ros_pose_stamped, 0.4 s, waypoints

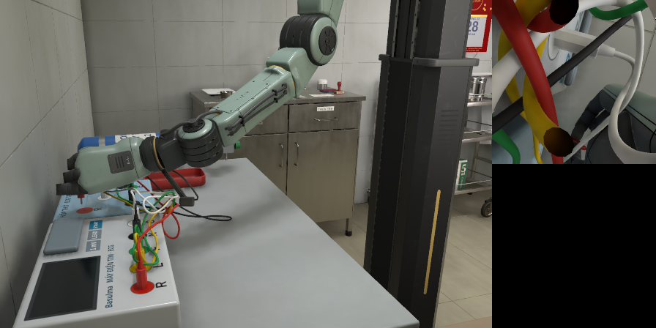R 672 179 108, 62 -69 -38, 76 64 9, 0, tips 23 43 129, 24 68 131, 8 54 75, -14 51 67. Base. Camera 473 999 385, -15 -95 -29, -99 15 0
pose: {position: {x: 0.6724, y: 0.1792, z: 0.1082}, orientation: {x: 0.373, y: 0.741, z: -0.200, w: 0.521}}
gripper: {position: 0.0000}
thumb: {thumb_x: 0.0228, thumb_y: 0.0427, thumb_z: 0.1288}
index: {index_x: 0.0245, index_y: 0.0679, index_z: 0.1306}
middle: {middle_x: 0.0085, middle_y: 0.0543, middle_z: 0.0751}
ring: {ring_x: -0.0137, ring_y: 0.0515, ring_z: 0.0666}
base: {forward: 0.0000, left: 0.0000, turn_left: 0.000}

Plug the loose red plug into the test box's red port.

pose: {position: {x: 0.6711, y: 0.1779, z: 0.0987}, orientation: {x: 0.363, y: 0.726, z: -0.212, w: 0.544}}
thumb: {thumb_x: 0.0238, thumb_y: 0.0537, thumb_z: 0.1233}
index: {index_x: 0.0265, index_y: 0.0574, index_z: 0.1251}
middle: {middle_x: 0.0085, middle_y: 0.0539, middle_z: 0.0757}
ring: {ring_x: -0.0137, ring_y: 0.0514, ring_z: 0.0667}
